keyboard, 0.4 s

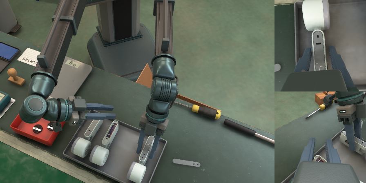R -73 769 440, 85 47 24, 28 -1 -96, 20. L 41 863 343, -19 87 -46, -92 1 40, 34. Camera 1644, 1 83 56, 100 -2 0

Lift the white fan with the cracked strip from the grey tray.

L> x34
